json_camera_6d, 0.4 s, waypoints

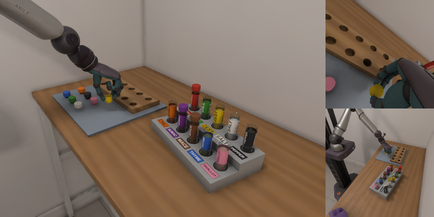R -188 -44 818, -2 88 48, 83 -25 49, 20, tips 15 26 124, 23 61 125, 6 61 125, -10 40 60, -21 39 55. Base. Camera 435, 2 -88 -48
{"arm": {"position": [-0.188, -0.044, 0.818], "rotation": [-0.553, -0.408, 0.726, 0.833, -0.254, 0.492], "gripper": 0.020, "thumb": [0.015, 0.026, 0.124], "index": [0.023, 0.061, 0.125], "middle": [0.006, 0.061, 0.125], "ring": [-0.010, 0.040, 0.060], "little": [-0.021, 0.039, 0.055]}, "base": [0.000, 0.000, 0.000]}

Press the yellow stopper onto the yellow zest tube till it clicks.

{"arm": {"position": [-0.092, -0.063, 0.760], "rotation": [-0.553, -0.407, 0.726, 0.833, -0.253, 0.493], "gripper": 0.006, "thumb": [0.016, 0.049, 0.117], "index": [0.022, 0.050, 0.121], "middle": [0.006, 0.049, 0.120], "ring": [-0.010, 0.040, 0.059], "little": [-0.021, 0.040, 0.052]}, "base": [0.000, 0.000, 0.000]}
